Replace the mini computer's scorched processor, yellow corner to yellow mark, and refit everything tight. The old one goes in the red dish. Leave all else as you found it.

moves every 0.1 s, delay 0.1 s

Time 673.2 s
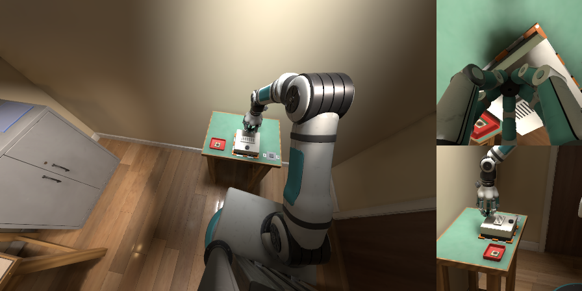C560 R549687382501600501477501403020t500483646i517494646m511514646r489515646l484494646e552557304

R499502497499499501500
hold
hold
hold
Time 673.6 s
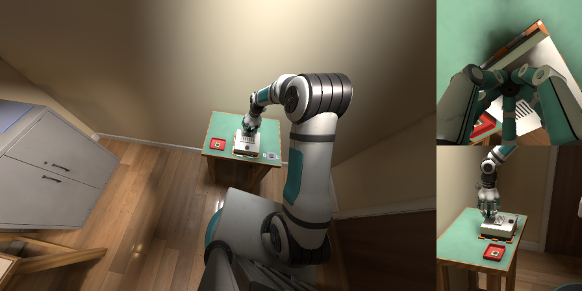C560 R548688381500600500479500402020t500483646i517494646m511514646r489515646l484494646e551557304

R500500499
R500502500i488503494l511505494
R500503500501500500500
R500503499
R500503499
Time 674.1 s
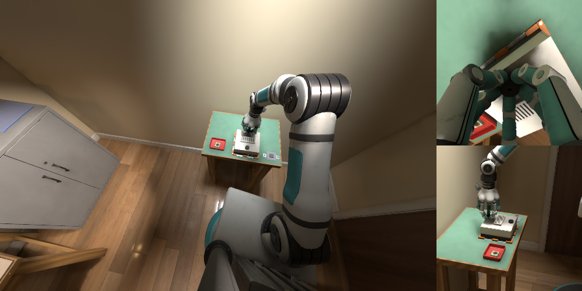C560 R548689381500600500479500402020t500483646i517494647m511514646r489515646l484495647e551558305

R500503499
R501502499
hold
hold
R500500499500511500500
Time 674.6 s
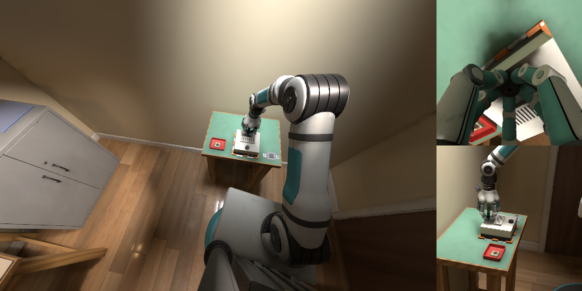C560 R548691381500600501479500402020t500483646i517494647m511514646r489515646l484495647e551559306

R500500499500525500500
R501500499500539500500m491491494l511503494
R501500499500548500500
R501500499500553500500
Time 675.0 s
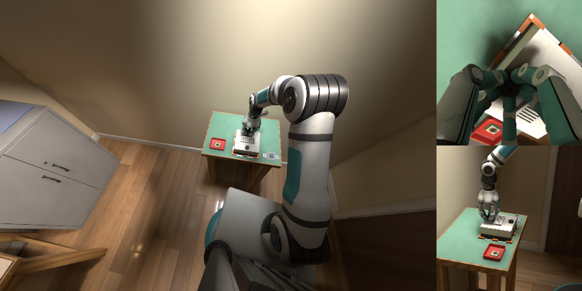C560 R548691381500600500449500414020t500483646i517494647m512514646r489515646l484495646e551559306

R501500499500554500500
R501500499500554500500
R501500500500554500500
R501500500501555500500
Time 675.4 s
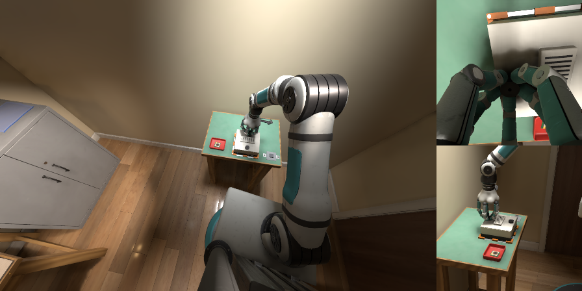C560 R548691381500600500403500474020t500483646i517494647m511515646r489515646l484495646e551559306

R501500500501555500500
R501500500501554501500
R501500500501554501500
R501500500500554500500
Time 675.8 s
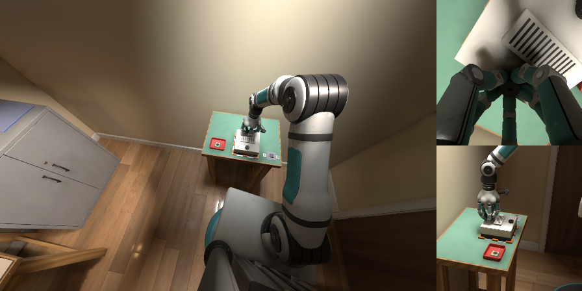C560 R548691381501600500409500542020t500483646i517494647m511515646r489515646l484495646e551559306

R501500500500554500500t500509495i488505493r506491495
R501500500501554500500
R502500500501555500500
R502500500501555500500
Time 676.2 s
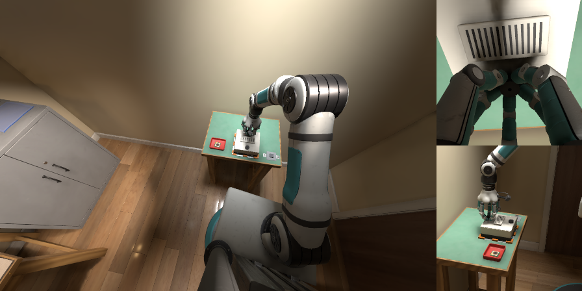C560 R548691381500600500474500597020t500483646i517494646m511514646r489515646l484494646e551559306

R502500500500554500500
R501499499500554500500
R502500499501554500500
R502500499501554500500
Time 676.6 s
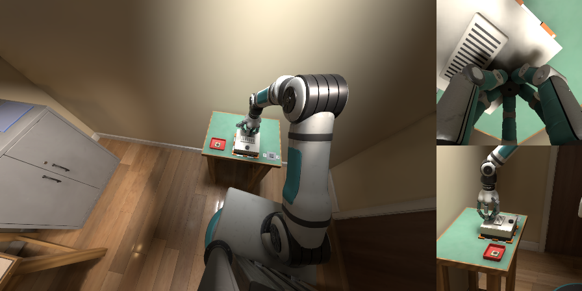C560 R548691381500600500551500586020t500483646i517495646m511514646r489515646l484494646e551559306

R502499499501555500500
R502500499500555500500
R501500499500554500500
R501499499500554500500
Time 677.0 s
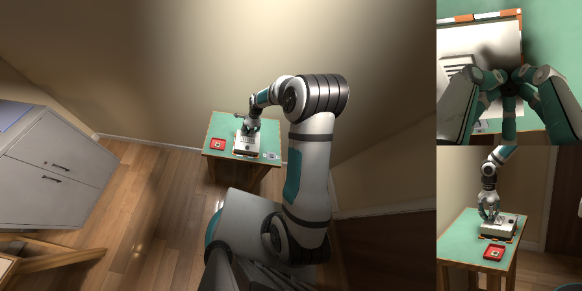C560 R548691381500600500597500525020t500483646i517495646m511514646r489515646l484494646e551559306

R501499499501554500500i488503494r507492495
R501500498501554500500t500508496i489503495m493492495r506493496l509504495
R501500498501554500500t500503498i496501498m497497498r503497498l504502498
R501500499500554500500t500499500i500501500m501500500r499500500l500499500
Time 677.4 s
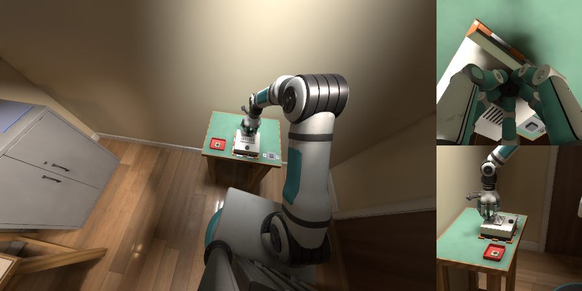C560 R548691381500600500586500449020t500483646i517494646m511515646r489515646l484494646e551559306

R501500499500547500500i501500500m500501500
R501500499500536500500t500499500m500501500r499500500l499500500
R501499498500521500500i501500500m500501500r500501500l499500500
R501500498500509500500t500498500i502500500m501502500r499502500l498499500
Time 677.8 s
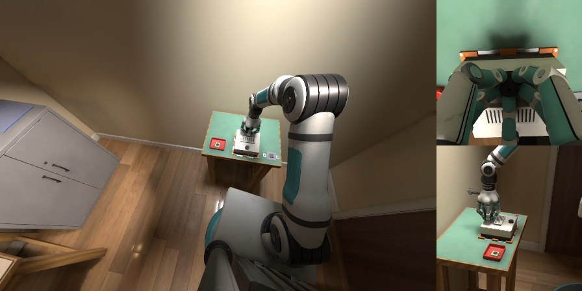C560 R548691381500600500535500406023t500481646i519494647m512516647r488516647l482493647e551559306

Rt500496499i504499499m502503499r498504499l496499499
R501499499t500496500m502503500r498502500
Rl497499500
hold
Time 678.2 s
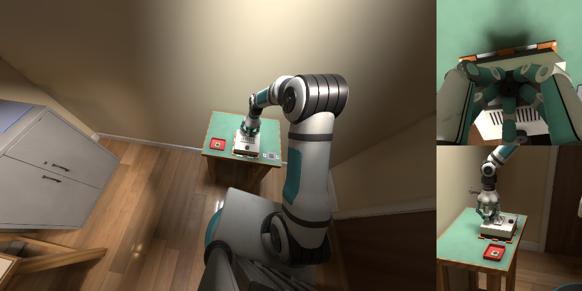C560 R548691381501600500527500404029t500477646i521493646m513518646r486518646l479493646e551559306

R500499499500496500500r500501500
R500498499500486500500i500500501l499500500
R500498499500474500500
R501498499500460500500
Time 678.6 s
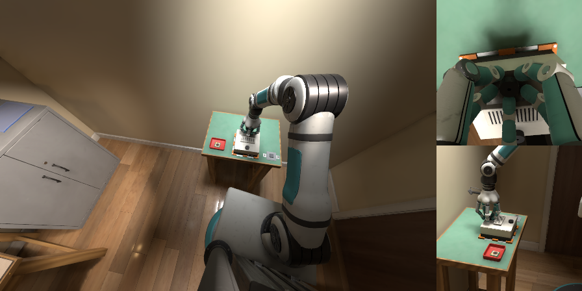C560 R548691381501600500536500407031t500476646i523493646m514519646r486519646l478492647e551559306

R501498499500451500500
R501497499500447500500
R501497499500446500500
R501498499500446500500
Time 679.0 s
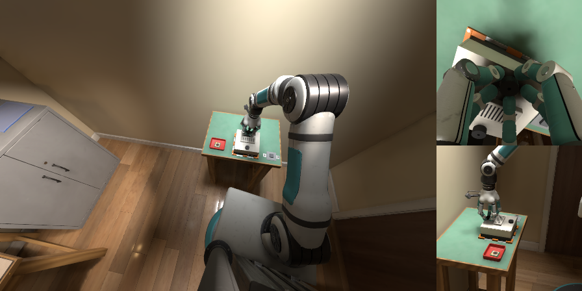C560 R548690381501600500586499449032t500476646i523493647m514519646r486519646l477492646e551558305

R501499499500447500500
R500500499500447500500
R500499499500446500500
R500499499499446500500
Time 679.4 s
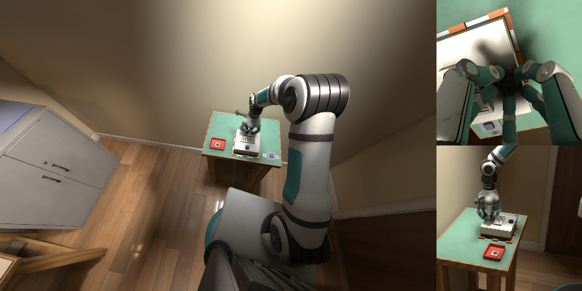C560 R548690381501600501597499524032t500476646i523493647m514519646r486519646l477492646e551558305

R501499499499447500500
R501499499500447500500
R501499499500446500500
R500499499500446500500
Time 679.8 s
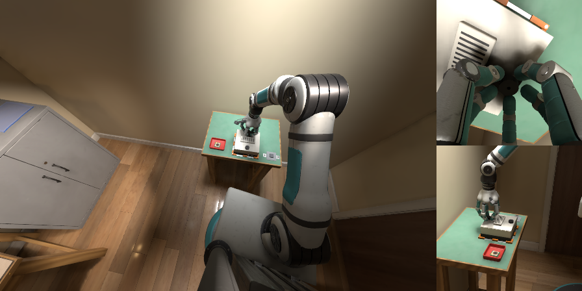C560 R548690381500600500559500581032t500476646i523493647m514519646r486519646l477492646e551558305

R500499499500446500500
R501499499500447500500
R501499499500447500500
R501499499500446500500
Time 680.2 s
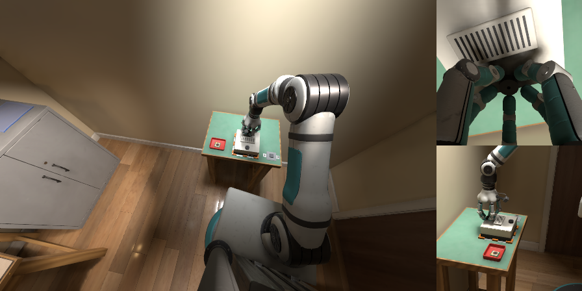C560 R548690381500600500475500597032t500476646i523493647m514519646r486519646l477492646e551558305

R500498499500446500500
R500499498500447500500
R500499499500447500500
R501499499500446500500
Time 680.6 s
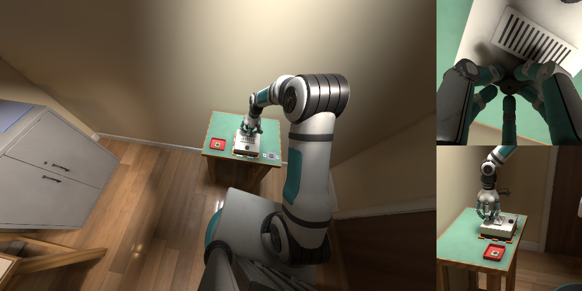C560 R548690381500600500414500550032t500476646i523493647m514519646r486519646l477492646e551558305

R501499499500446500500
R501499499500446500500
R500499499500446500500
R500499499501447500500
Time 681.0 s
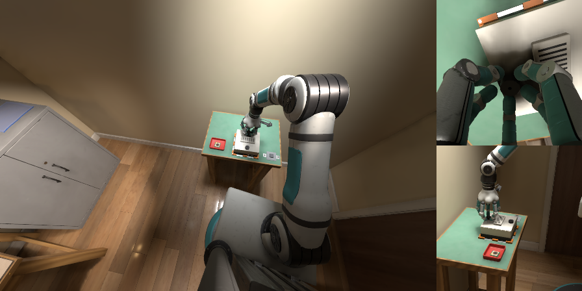C560 R548690381500600500403500474032t500476646i523493647m514519646r486519646l477492646e551559306

R500499498501447500500
R501498498500448500500t500501500i498500500m499499500r500499500l501501500
R501498499500456499500t500505500i495501500m497496500r502497500l504502500
R501499499500466500500i495502500r505494500
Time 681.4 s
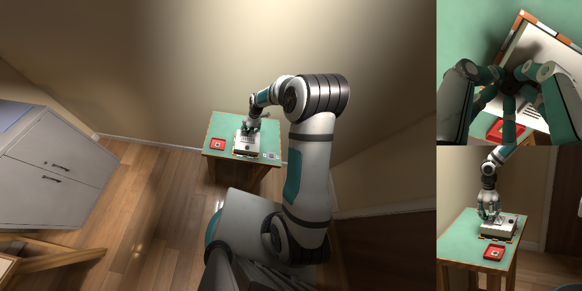C560 R548690381500600500450500414032t500476646i522493647m514519647r486519646l477492646e551558305

R500499499500481500500t500505500i494502500m497496500r503496500l505501500
R501499499t500505500i495502500m497496500r503496500l505501500
R501499499500509500500t500499500i499500499m500499500r500500499l505501500
R501499499500523500500t500502499i496501498m498497499r502497499l502501499
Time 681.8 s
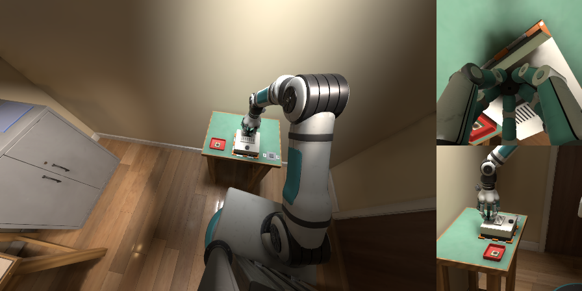C560 R548690381500600500479500402023t500481647i518494648m511516647r488516647l482494647e551558305

R500500499501537500500t500505497i492503495m495493496r505493496l506502496
R500499499501547500500t500509496i487504494m492490494r507490494l510503494
R501499499500552500500t500509495i486505492m491489492r508489493l511503493
R501499499500553501500i486505493l511503494
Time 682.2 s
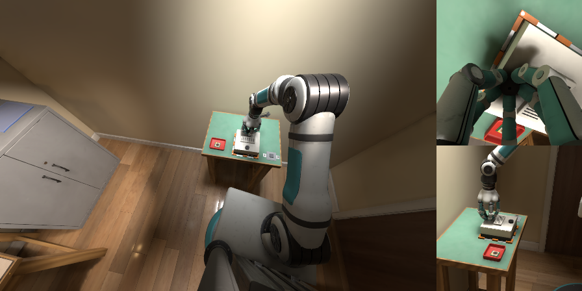C560 R548690381501600500435501424021t500482646i517494647m511515647r489515647l483495646e551558305

R500499499501554500500i487505493
R500498499501554500500t500508496
R500498499500554500500
R501498499500554501500
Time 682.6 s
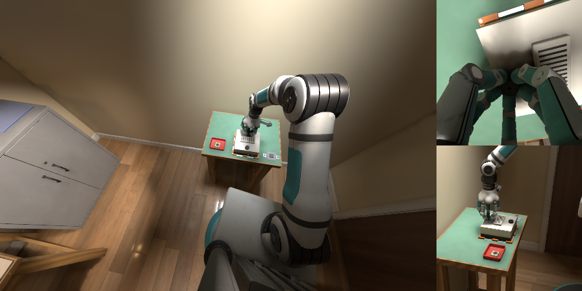C560 R548690381501600500402501482020t500482646i517495647m511514646r489514646l483495646e551558305

R501498499500553500500
R501498499500553500500
R500498500501554500500
R500498500501554500500
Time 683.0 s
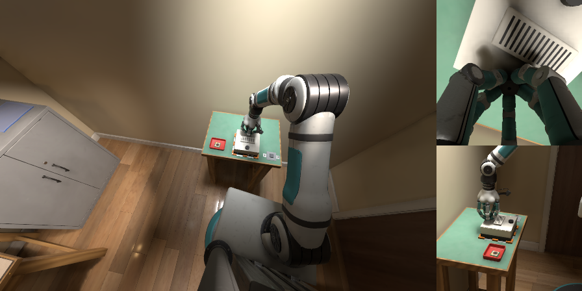C560 R548690381500600500424501565020t500482646i517495647m511514646r489514646l483495646e551559305

R501498499501554500500
R501498500500553501500
R501498500500553501500
R501498499501554500500
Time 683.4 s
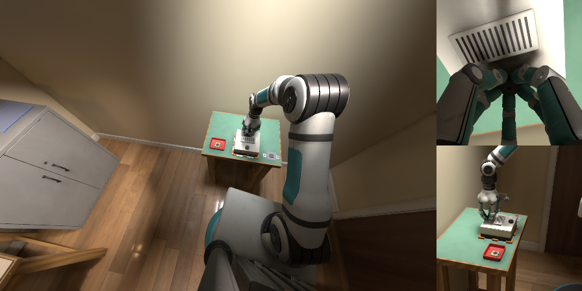C560 R548690381500600500492500600020t500482646i517495647m511514646r489514646l483494646e551558306

R500498499501554500500
R500498500500554500500
R501498500500554500500m492491494r509491494l511502494
R501498499501553500500
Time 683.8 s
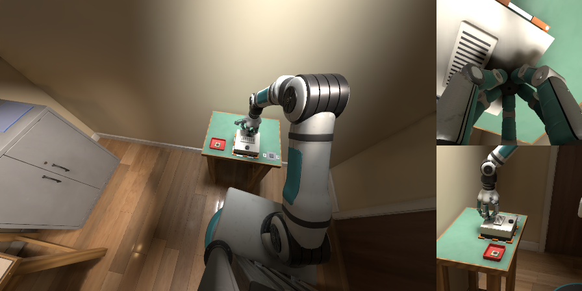C560 R548690381500600500558500582020t500482646i517495647m511514646r489514646l483495646e551559306

R501498499501553500500
R501498499500554500500
R501498499500554500500
R501498499501553500500
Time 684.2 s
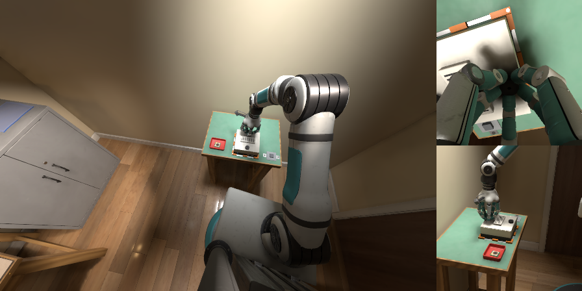C560 R548690381500600500600500507020t500482646i517495647m511514646r489514647l483494646e551559305

R501498499501553500500t500508496i488504494m493492494r508492494l510502495
R501498499500554500500t500504499i495502498m497496498r504496498l505501498
R501498499500554500500t500499500i501500500m501500500r500500501l499500500
R501498499501547500500r500501500
